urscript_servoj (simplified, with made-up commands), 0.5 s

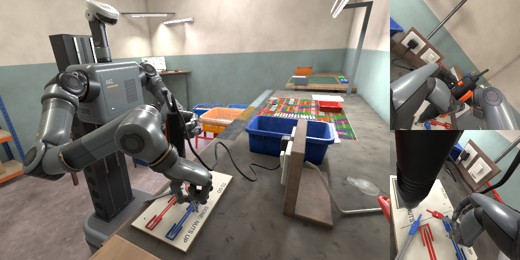R joints 29 46 -6 95 60 -81 -14, 635 -327 33, -1 -1 -100, 84 54 -2, 0, tips 18 34 108, 24 53 110, 6 45 63, -13 39 58. L joints 39 10 -56 95 -23 -31 147, 550 -246 177, 14 -99 -4, -99 -14 -3, 40, tips 17 -17 124, 26 -74 125, 6 -74 125, -13 -38 59. Torso joints 501. Base. Camera 816 -664 370, -42 83 -37, 90 43 -5
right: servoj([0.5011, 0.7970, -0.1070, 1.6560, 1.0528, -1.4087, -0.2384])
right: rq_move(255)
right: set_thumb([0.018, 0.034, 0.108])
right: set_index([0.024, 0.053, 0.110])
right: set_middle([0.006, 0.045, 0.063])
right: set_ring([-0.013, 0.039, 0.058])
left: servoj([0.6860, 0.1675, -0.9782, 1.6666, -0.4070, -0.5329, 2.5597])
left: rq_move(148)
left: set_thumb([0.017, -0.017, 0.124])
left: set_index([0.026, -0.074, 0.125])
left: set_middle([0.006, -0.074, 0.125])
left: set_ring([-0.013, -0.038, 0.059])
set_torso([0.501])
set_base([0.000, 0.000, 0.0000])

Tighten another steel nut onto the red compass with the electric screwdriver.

right: servoj([0.5004, 0.7972, -0.1065, 1.6575, 1.0528, -1.4090, -0.2378])
right: rq_move(254)
right: set_thumb([0.020, 0.043, 0.104])
right: set_index([0.023, 0.046, 0.105])
right: set_ring([-0.013, 0.040, 0.058])
left: servoj([0.6883, 0.1697, -0.9780, 1.6695, -0.4019, -0.5348, 2.5578])
left: rq_move(188)
left: set_thumb([0.019, -0.036, 0.121])
left: set_index([0.025, -0.065, 0.124])
left: set_middle([0.006, -0.065, 0.123])
left: set_ring([-0.013, -0.039, 0.059])
set_base([0.000, 0.000, -0.0002])
